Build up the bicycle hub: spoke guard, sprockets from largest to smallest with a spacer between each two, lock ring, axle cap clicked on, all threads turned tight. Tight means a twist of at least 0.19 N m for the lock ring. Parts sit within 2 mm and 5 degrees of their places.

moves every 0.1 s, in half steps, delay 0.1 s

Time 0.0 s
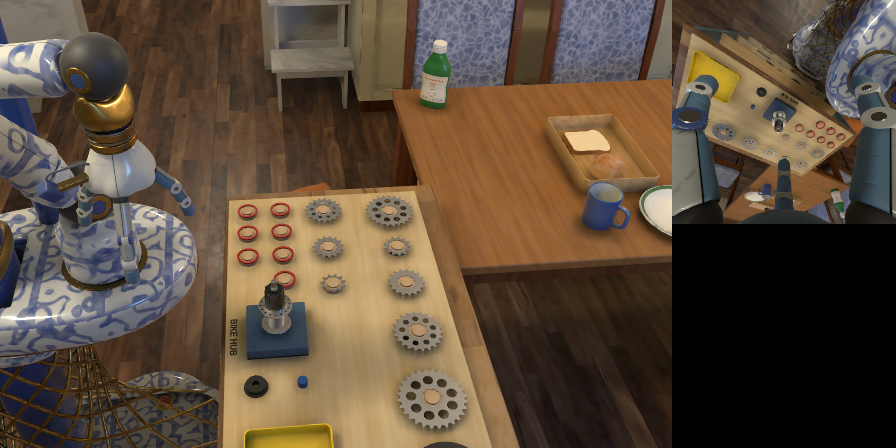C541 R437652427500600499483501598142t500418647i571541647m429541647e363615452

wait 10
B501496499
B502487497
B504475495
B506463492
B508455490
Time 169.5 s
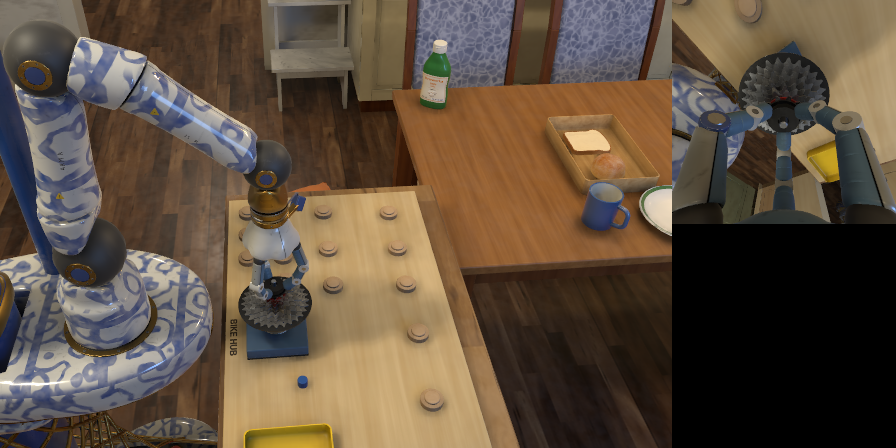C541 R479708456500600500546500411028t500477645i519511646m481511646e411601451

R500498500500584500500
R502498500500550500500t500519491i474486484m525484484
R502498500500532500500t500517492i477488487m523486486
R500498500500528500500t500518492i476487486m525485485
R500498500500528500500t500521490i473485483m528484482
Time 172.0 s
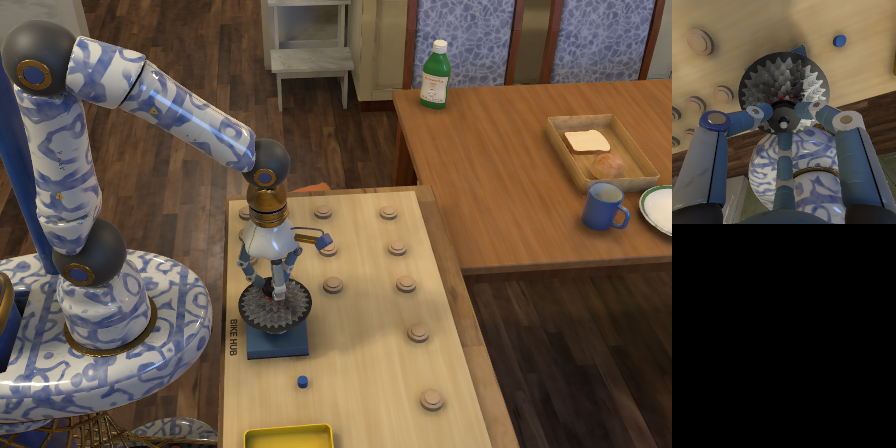C541 R479708456500600499432500426028t500478645i520510646m482512646e411601451

Ri466486477m528477477
Rt500514494i479492490m517486490
R502498500t500501499i498499499m502499499
Rt500499500i501500500m500501500
Rt500499500i501501500m499500500
R500488500t500498500i501501500m499500500
R500468498t500498500i502501500m498500500
R507460481t500503499i494498498m505495498
R523472449t500510497i486493494m512491494
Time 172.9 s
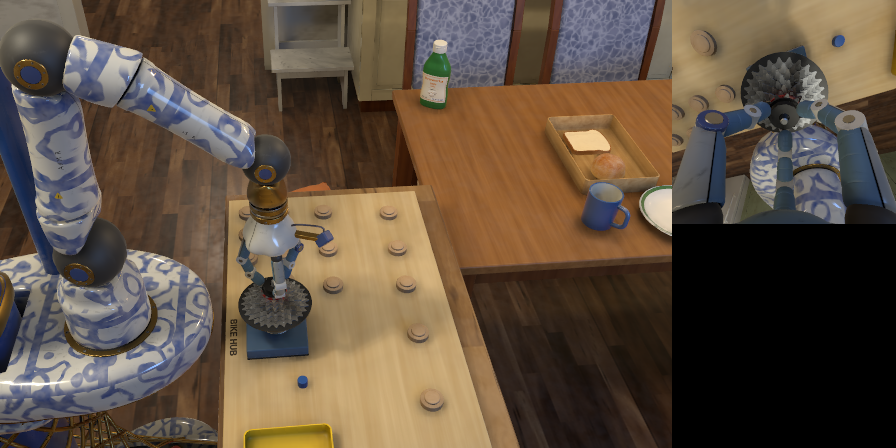C541 R479705456501600499432500427034t500474646i522512646m479514646e409601451

R538498423t500499501i499500500m500499500
R542530412t500498501i500500501m499500501
R539558416t500497502i506504503m494504503
R533580427t500500501m497502502
R526592444
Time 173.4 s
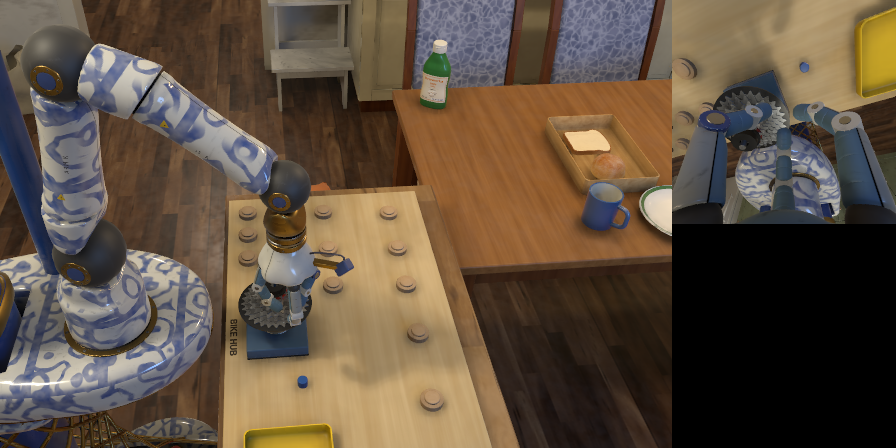C541 R488707438500600500432500427027t500476646i518510646m482510646e419602448

R517596460
R510586477
R504566489
R501540496
R498518500
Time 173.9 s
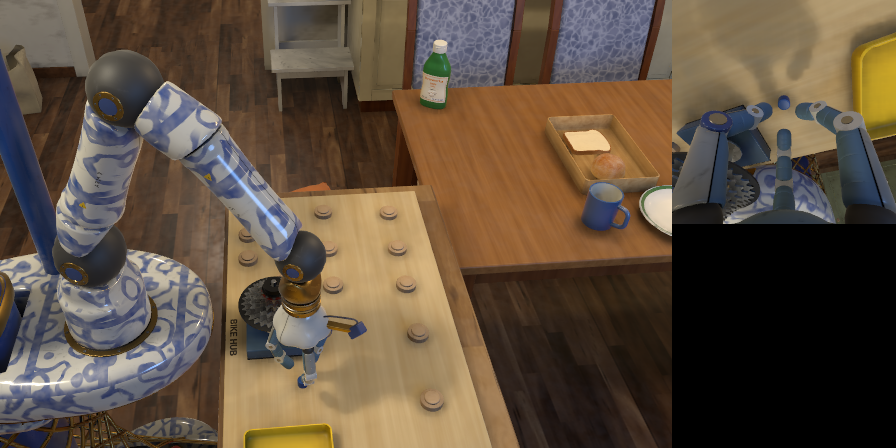C541 R493729429500600500432500427030t500477647i520512646m480512647e438607442

hold
hold
hold
R502516502
R502532502
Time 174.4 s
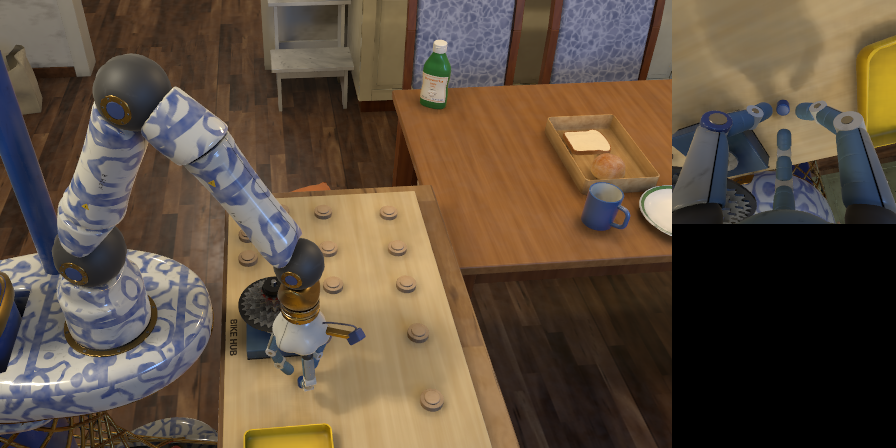C541 R493732429500600500432500427030t500477647i520512646m480512647e440608442

R500530502
R500518502
hold
R500502500
hold
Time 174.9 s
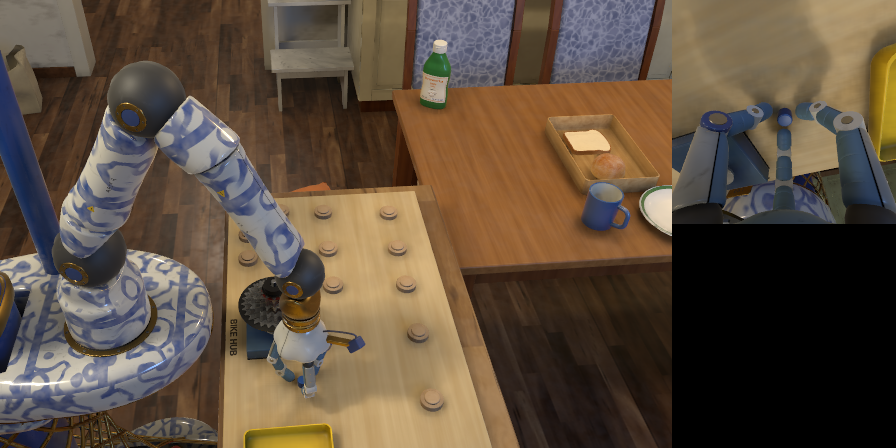C541 R493737429500600500432500427030t500477647i520512646m480512647e444610441

Rt500505500i497498500m505497500
hold
Rt500505500i496498500m505497500
Rt500505500i496498500m505497500
Rt500505500i496498500m505497500
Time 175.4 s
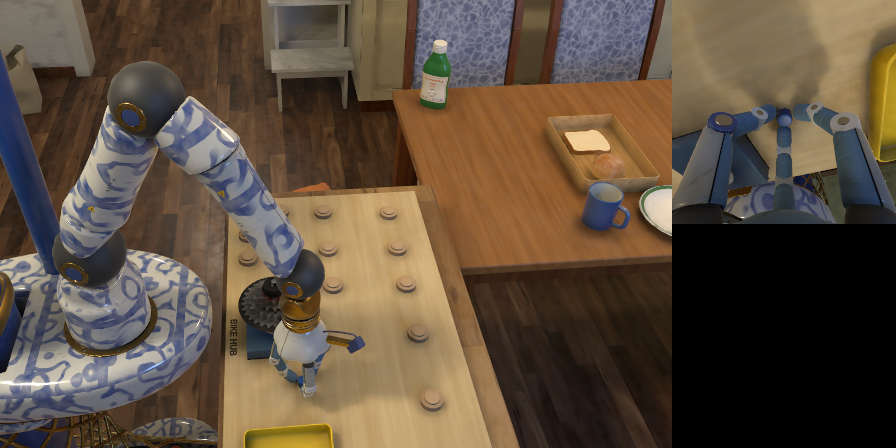C541 R493737429500600500432500427020t500482647i517510646m485509647e444610441

Rt500505500i496498500m505497499
Rt500503500i499499500
Rt500506497i493496496m508495495
Rt500511493i485491491m515491490
Rt500516491i480488487m521488486
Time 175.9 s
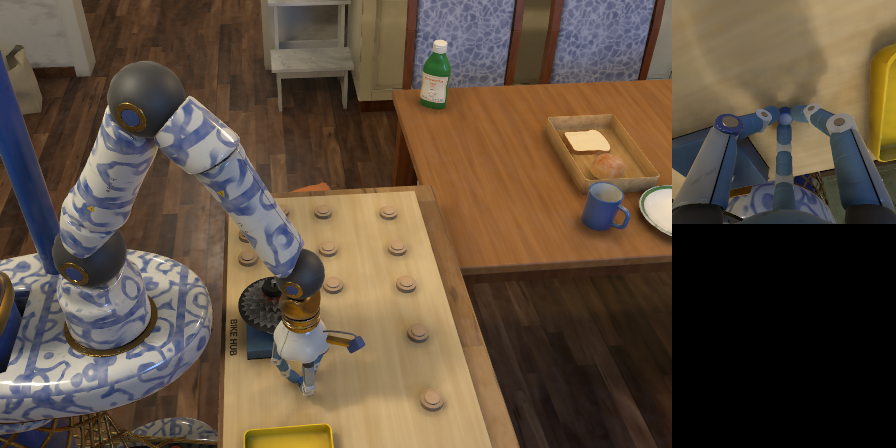C541 R493737429500600500432500427013t500486647i514509646m488507647e444610441

Rm519489487
Rt500514492m519489488
hold
hold
R500478500500488500500
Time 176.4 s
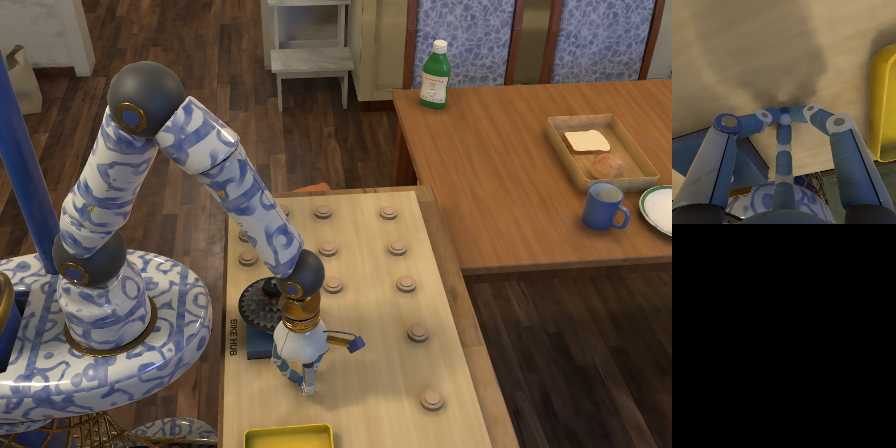C541 R493737429500600500432500427011t500487646i514508646m489506646e444610441

R498452502500476500500
R494424513500468500500
R487408526500464500500
R480402543500460500500
R474406556500458502500
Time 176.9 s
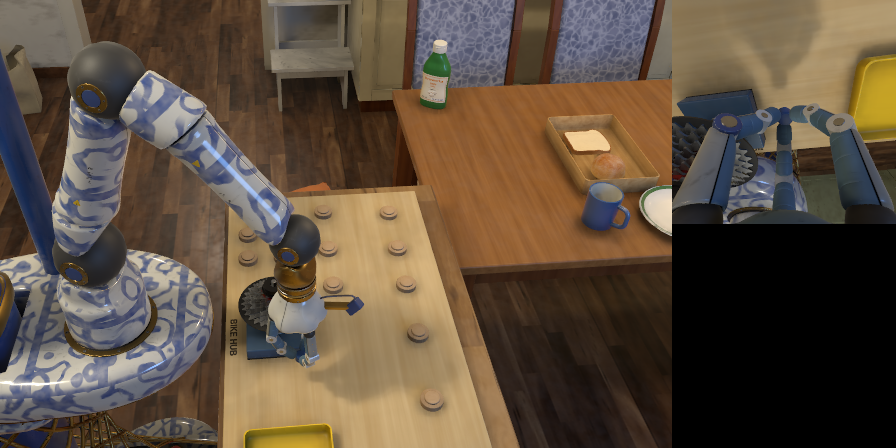C541 R491721433501600499452500412010t500488645i513507645m490506646e432605444

R468414565500456502500t500509496i488494493
R467422571502456502500
R471444562502464502500t500497504i503503505m498501504
R484476534t500498503i503502504
Rt500500502i501501503m500500502
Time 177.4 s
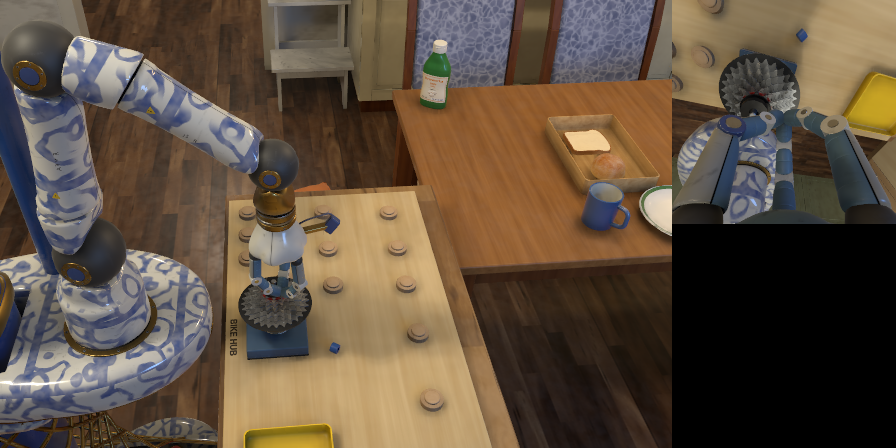C541 R483702449501600499485499401001t500491645i508504645m494504645e411601450

Rt500504501i497499501m503498501
Ri496498500m503498500
R500500500500500500500t500505500i496498500
Rt500503498i497498498m504497497
Rt500506497i494497497m507495496
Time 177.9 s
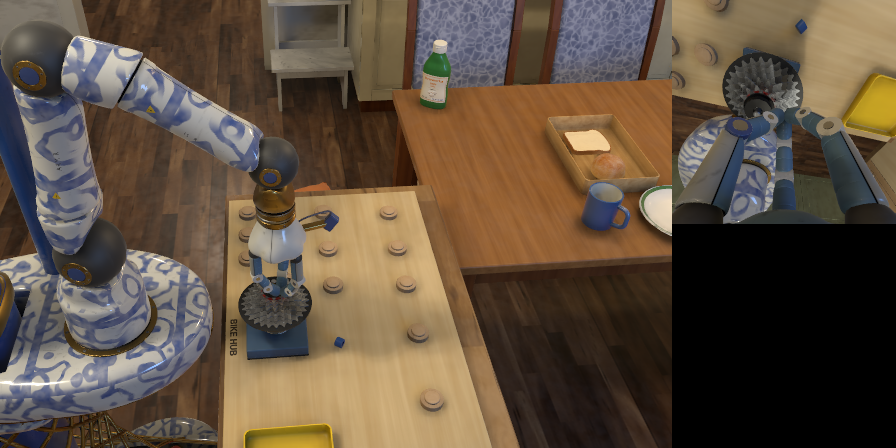C541 R483702449500600499486499401000t500493648i508504648m494504648e410601450

Ri494496497
Ri494497497
hold
hold
hold
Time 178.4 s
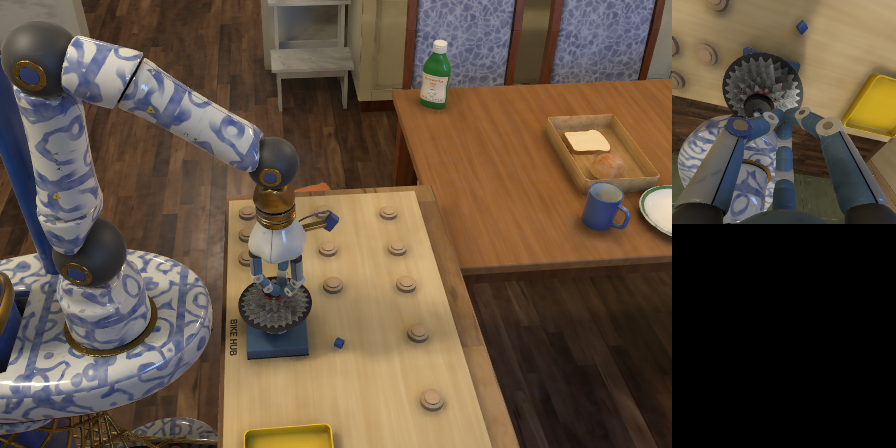C541 R483702449500600499486499401000t500493647i507504647m494504648e410601450

Rm506496496
Rt500505497
R508498501t500503498i496498498m504498497
R526494505t500495499i503501499m497502499
R545498508t500487499i510505499m489506499
R559510508t500485500i512507500m487508500
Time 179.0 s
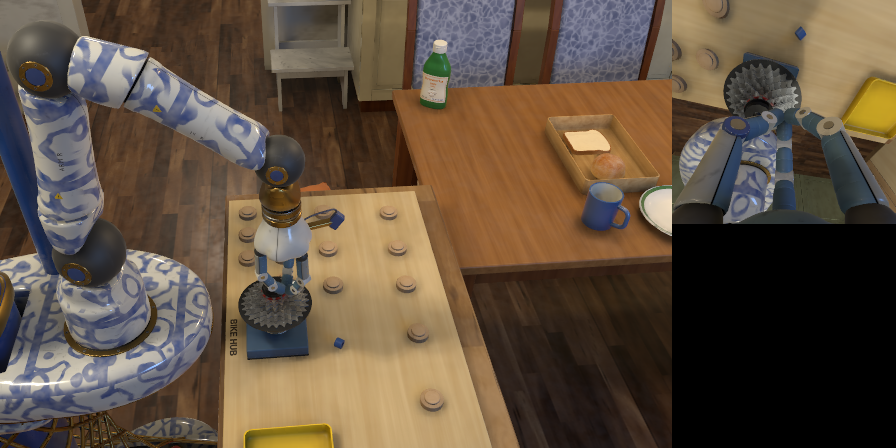C541 R486701449500600499486499401002t500490647i508504647m493505647e412601450

R565524510494488499500t500489500
R565534510486470498500
R559542510478448498500t500499500m498501500
R551548509471430501500
R543556510466418506500t500501500m500499500
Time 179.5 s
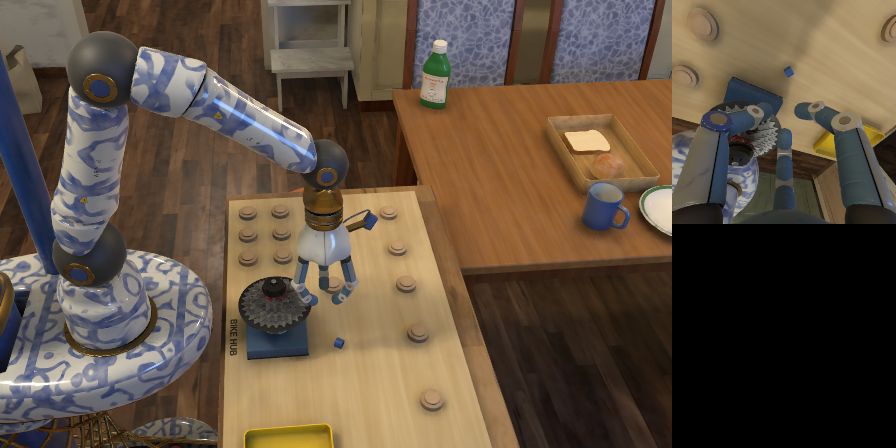C541 R502709452502599488512488402028t500477646i519511647m481512647e430604450

R535562510461410511500
R527568509458410517500
R519570505457414523500
R511562504461424526500
R506548503467436525500
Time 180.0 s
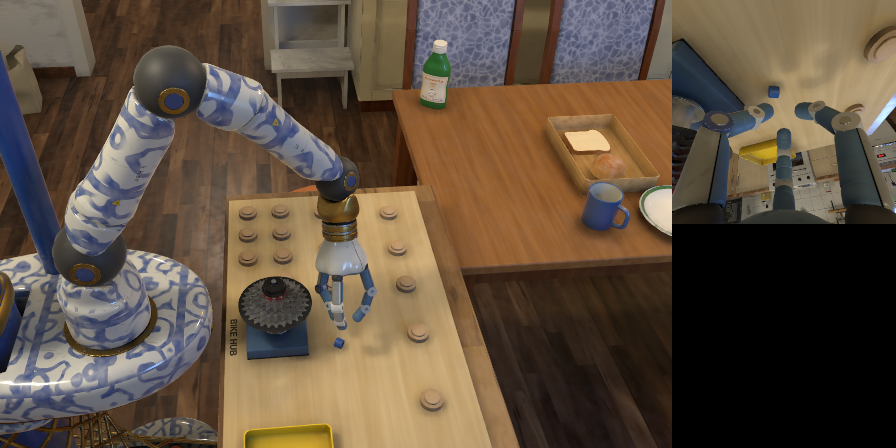C541 R510726453508590458579468447028t500478646i519511647m481511647e448612456

R500530502477456516500
R498514500488480508500
hold
R500500500
hold
hold
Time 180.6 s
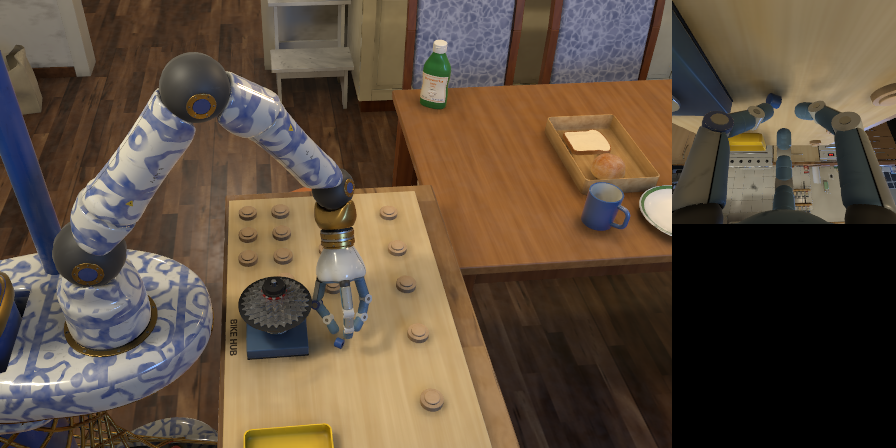C541 R511732453511585448592472474028t500478646i519511647m481511647e455617461

hold
R498500500
R496504499
R494508501502500500500
R494510501
R494510501502502500500
R494510499
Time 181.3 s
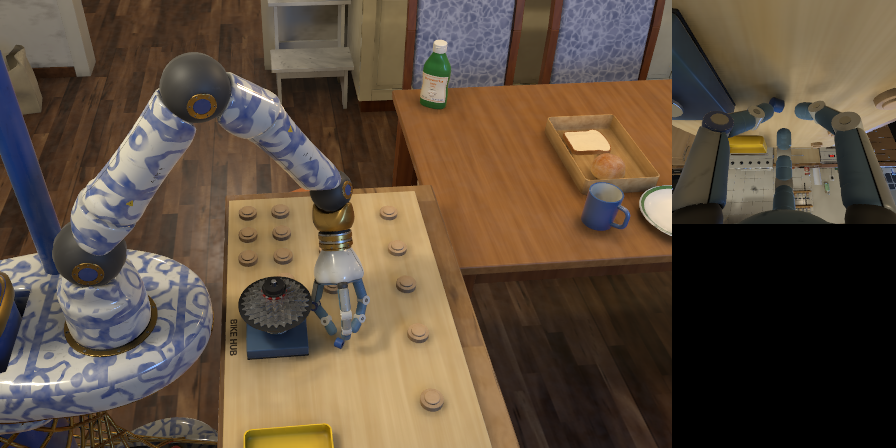C541 R510733453511585449592472473028t500478646i519511647m481511647e455617462

R496508497
R497506495
R497508495
R497508495
R499508496
